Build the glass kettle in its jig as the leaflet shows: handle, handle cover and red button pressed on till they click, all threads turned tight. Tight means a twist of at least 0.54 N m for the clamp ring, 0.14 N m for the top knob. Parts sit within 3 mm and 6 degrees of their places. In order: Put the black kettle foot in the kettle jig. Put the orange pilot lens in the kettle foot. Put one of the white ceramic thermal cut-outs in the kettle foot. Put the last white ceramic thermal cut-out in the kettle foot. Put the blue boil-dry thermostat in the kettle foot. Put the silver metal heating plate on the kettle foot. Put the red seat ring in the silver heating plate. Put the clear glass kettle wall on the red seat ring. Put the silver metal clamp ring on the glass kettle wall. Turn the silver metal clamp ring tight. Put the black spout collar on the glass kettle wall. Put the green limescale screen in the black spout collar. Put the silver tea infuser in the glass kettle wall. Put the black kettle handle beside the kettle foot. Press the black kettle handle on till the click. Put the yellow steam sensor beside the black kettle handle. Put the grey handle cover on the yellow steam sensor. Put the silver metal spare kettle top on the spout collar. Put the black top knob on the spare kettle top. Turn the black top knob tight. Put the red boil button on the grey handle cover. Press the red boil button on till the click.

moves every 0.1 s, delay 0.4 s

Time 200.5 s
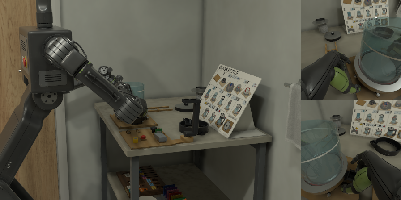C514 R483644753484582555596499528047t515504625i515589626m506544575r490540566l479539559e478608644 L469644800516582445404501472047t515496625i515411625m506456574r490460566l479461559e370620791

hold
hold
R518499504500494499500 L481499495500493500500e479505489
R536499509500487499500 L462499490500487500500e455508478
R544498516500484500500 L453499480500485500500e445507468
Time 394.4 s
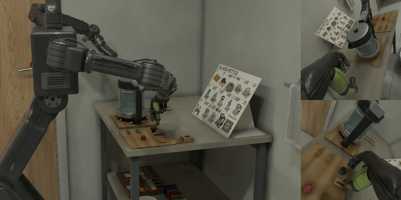C514 R507641720500600500474500597040t515519625i524574626m507574626r490540567l479539560e500571626 L445601816500600500409500540020t517477606i517428607m506456574r490460566l479461560e359527799

hold
hold
R500499498
hold
R500499498
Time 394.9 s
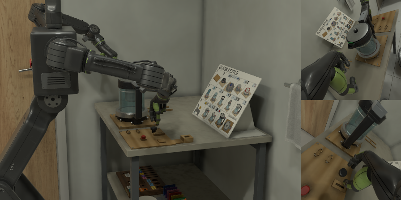C514 R507642721499600500472500596040t515519625i524574626m507574626r490540567l479539560e499573628 L445601815500600500409500540020t517477606i517428607m506456574r490460566l479461560e359526799

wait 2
R497504500t500502500i500499500m500499500
R494510502500500499500
R493514502i500499500e499504507
R495514501
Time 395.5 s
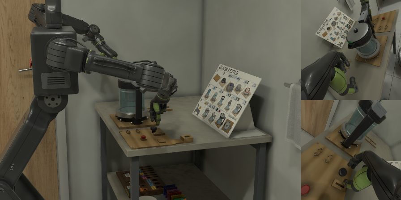C514 R507642720500600500472500596040t515519625i524574626m507574626r490540567l479539560e499573628 L445601815500600500409500540020t517477606i517428607m506456574r490460566l479461560e359527799

R498513499
R499511499500500500500
R500505499
R499501499
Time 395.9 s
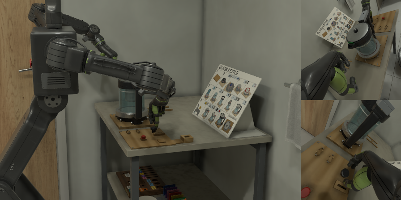C514 R506646721500600500472500596037t515521625i524573626m507573626r490540567l479539560e499575630 L445601816500600500409500540020t517477606i517428607m506456574r490460566l479461560e359526799

hold
Rt500505500i500494500m500494500
hold
Rt500506500i500494500m500494500
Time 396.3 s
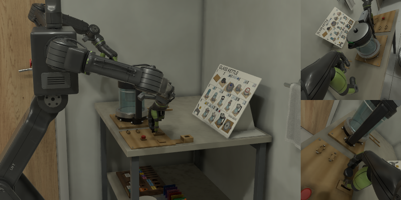C514 R505650721500600500472500596037t515521625i524573626m507573626r490540567l479539560e498577631 L445601815500600500409500540020t517477606i517428607m506456574r490460566l479461560e359526799

Rt500506500i500495500m500495500
Rt500502500i500499500m500499500l500500499
Rt500507498i499496499m500497499r500500498
Rt501513496i499493498m499495497r500500497l501500497
Rt502517495i499491497m499493497
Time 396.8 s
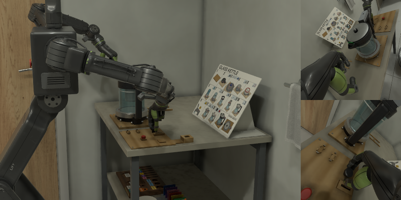C514 R505650721500600500472500596028t515524625i524567626m507567626r490540567l479539560e498577631 L445601815500600500409500540020t517477606i517428607m506456574r490460566l479461560e359526799

Rr500500497l501501497
Rt502517495i499490497m500492497r500500497l501500497
Rr500500497
Rr500500497l500500498
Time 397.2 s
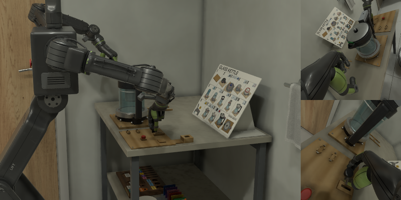C514 R505651721500600500472500596024t515527624i523566626m506566625r490540565l479539559e498577631 L445601816500600500409500540020t517477606i517428607m506456574r490460566l479461560e359526799

Rt502517495i498489497m500492497r500500497l500500498
R499494499l500500498
R499486499r500501497l500501498
R500476499
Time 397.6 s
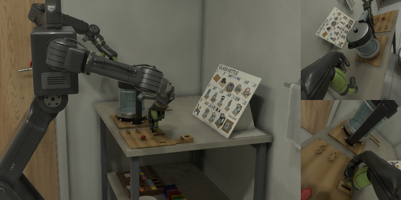C514 R505651721500600500472500596022t515528624i524566625m506565625r491540561l480539555e498577631 L445601816500600500409500540020t517477606i517428607m506456574r490460566l479461560e359526799

R500467499
R499461498e506475497
R499458498t502518495r499501499l500501499
R499458498
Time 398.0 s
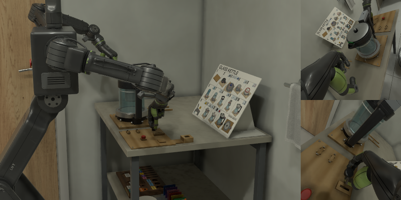C514 R505647721500600500472500596022t515528624i524565625m506565625r491540558l479540553e498576630 L445601816500600500409500540020t517477606i517428607m506456574r490460566l479461560e359526799

R499457499
R500458499
R500458499r500502499e501475500 Le501500501
R499458499499500500500
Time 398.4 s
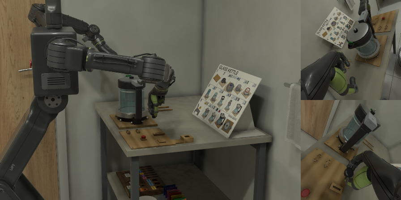C514 R505631721500600500472500596022t515528624i524565625m506565625r490541557l479541552e500566628 L445601816500600500409500541020t517477606i517428607m506456574r490460566l479461560e359527799

R499457499
R499459498
R500460498
R500466498e498481501
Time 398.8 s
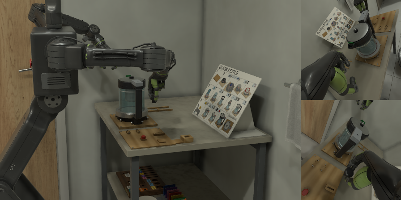C514 R505613722500600500473500596022t515528624i524565625m506565625r490542556l478541551e501557626 L445601816500600500409500540020t517477606i517428607m506456574r490460566l479461560e359527799

R499474499
R499485499
R499493499
hold
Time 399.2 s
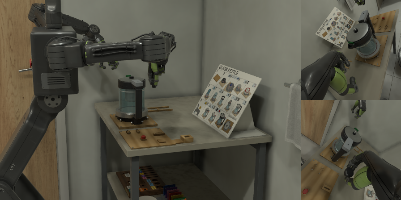C514 R505596722500600500473500596022t515528624i524565625m506565625r490543556l478541551e501548625 L445601816500600500409500540020t517477606i517428607m506456574r490460566l479461560e359527799

hold
hold
hold
hold
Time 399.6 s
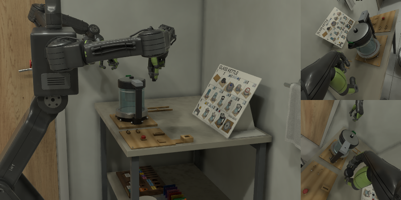C514 R505590722500600500473500596022t515528624i524565625m506565625r490543556l478541551e500544626 L445601816500600500409500540020t517477606i517428607m506456574r490460566l479461560e359527799

hold
B500500503
B498500513
B495501528
R497499499 B492501543
B490501555
B488501564
B487501570
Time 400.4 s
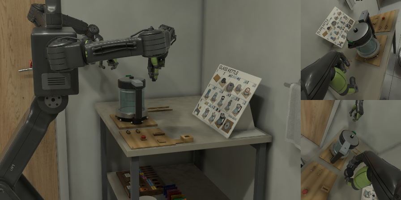C514 R504590723500600500471500596022t515528624i524565625m506565625r490543556l478541551e501544627 L443601816500600500408500539020t517477606i517428607m506456574r490460566l479461560e357527798

B487501573
B487501573
B487501570
B488501565
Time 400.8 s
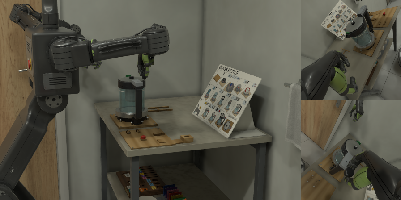C514 R492590738500600500457500590022t515528624i524565625m506565625r490543556l478541551e504544643 L417601821500600500403500524020t517477606i517428607m506456574r490460566l479461560e335527789

B490501555
B492501543
B494500530
B497500516
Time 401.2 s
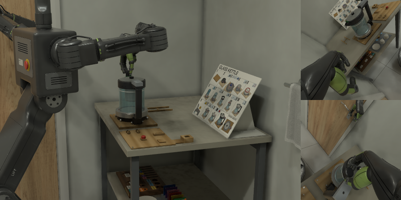C514 R471591755500600500439500579022t515528624i524565625m506565625r490543556l478541551e504544665 L380601820500600500400500503020t517477606i517428607m506456574r490460566l479461560e307527772

hold
hold
hold
hold
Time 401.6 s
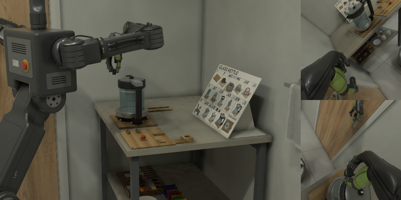C514 R456590764500600500428501570022t515528624i524565625m506565625r490543556l478541551e501544678 L357601815501600500401501489020t517477606i517428607m506456574r490460566l479461560e292527758

hold
Rt503518495m500493498
hold
hold
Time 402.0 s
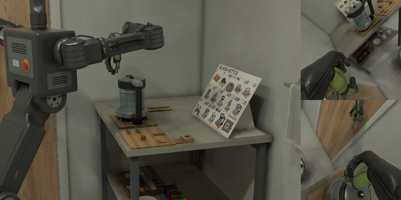C514 R456591764500600500428500569022t515528624i524565625m506565625r490543556l478541551e501544679 L357601815500600500401500489020t517477606i517428607m506456574r490460566l479461560e291527757

R502494500500503500500 L503494499
R504491501500507500500 L508489499500501500500
R508492503500513500500 L519491498500503500500
R511497504500517500500 L531496498500506500500
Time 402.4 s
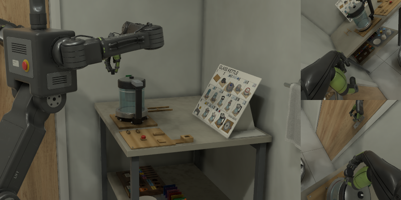C514 R456590764500600500428500569022t515528624i524565625m507565625r490543556l478541551e501544679 L356601815500600500401500489020t517477606i517428607m506456574r490460566l479461560e291527757

R512499505500518500500 L542500499500508500500
R512500505500518500500 L549501499500509500500
R511500505500519500500e497485498 L552502499500509501500
R510500505500518500500e496484499 L552501498501509501500
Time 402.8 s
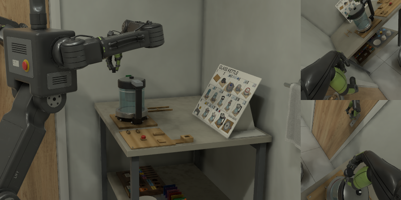C514 R458588765500600500435501576022t515528624i524566625m507565625r490543556l478541551e501541678 L360598815500600500400500491020t517477606i517428607m506456574r490460566l479461560e292527759

R509499504501516499500 L547501498501508500500
R509499503501515499500 L541500499501507499500e530577529
R509500503500515500500 L541500499500507499500e542571526
R510499504500517500500 L548499498500508499500e554557525
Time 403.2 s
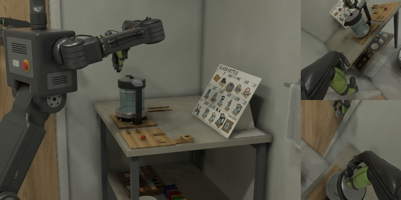C514 R463588768500600499459500591022t515528624i524566625m507565625r490543556l478541551e501537676 L380599815500600499400500503020t517477606i517428607m506456574r490460566l479461560e299537772

R512500505500518500500 L553500498501509500500e560541522
R512500505500519500500 L554500498501510500500e561527518
R511500505500519500500 L554501497501510500500e560515515
R510499504500518499500 L552501497501509500500e558509511
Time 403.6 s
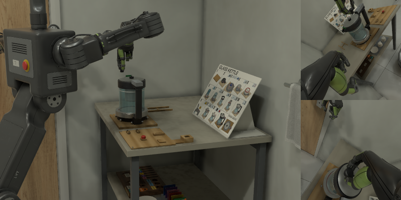C514 R467588770500600500481500598022t515528624i524566625m507565625r490543556l478541551e499531676 L399599815500600499401500514020t517477606i517428607m506456574r490460566l479461560e312567786

R511499504500518499500 L549500498501508500500
R511499505500519500500 L545500498500508499500
R510501504500517500500 L537500498500507499500
R507503503500513500500 L526499498501504500500
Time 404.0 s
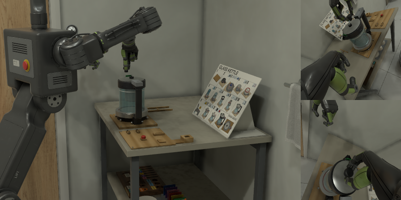C514 R472589773500600500508500600022t515528624i524566625m507565625r490543556l478541551e496527678 L422600815500600499404500528020t517477606i517428607m506456574r490460566l479461560e337579794

R504504501500508499500 L515499499501502500500
L506499498
R500500498500501500500
R500499498
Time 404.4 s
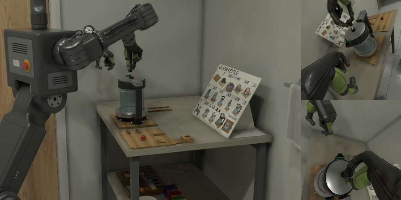C514 R477589776500600500534500594022t515528624i524566625m507565625r490543556l478541551e493524682 L441601815500600499408500539020t517477606i517428607m506456574r490460566l479461560e358580796

hold
R500500498501500500500 L500499499
R499502497502500500500
R499502497
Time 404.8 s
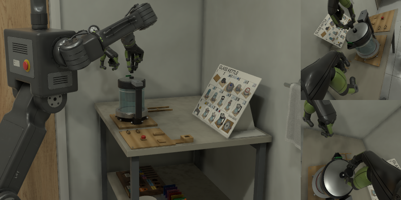C514 R478590777501600500541500591022t515528624i524565625m507565625r490543556l478541551e492524683 L445601815500600500409500541020t517477606i517428607m506456574r490460566l479461560e363580796

hold
hold
R499501498
R499504498501500500500
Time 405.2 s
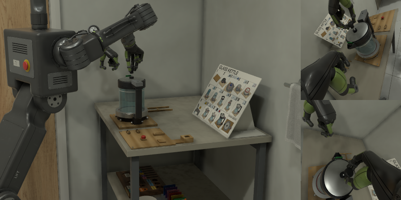C514 R478591776500600501541499591022t515528624i524565625m507565625r490543556l478541551e492524683 L445601815500600500409500540020t517477606i517428607m506456574r490460566l479461560e363580796

R500505499
R500504499
hold
hold
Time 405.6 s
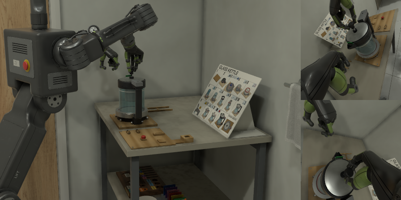C514 R478592776500600501541498591022t515528624i524565625m507565625r490543556l478541551e492524683 L445601815500600500409500541020t517477606i517428607m506456574r490460566l479461560e363580796

R500499498
hold
Rt503521493i498487496m499491497
R500500498t503525491i498485495m499489496
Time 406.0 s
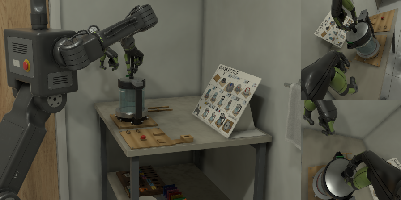C514 R477594776501600502541498591022t515528624i524566625m507565625r490543556l478541551e492525683 L445601815500600500409500540020t517477606i517428607m506456574r490460566l479461560e363580796

R500501498500503500500t503527491i498484495
R500501499499519500500t503527490i498483494m500488495e487494514
R500501500498537501500
R499502500498546501500t504528490e469494532
R499503499499547500500e471504533
R499502500499547500500e479523533
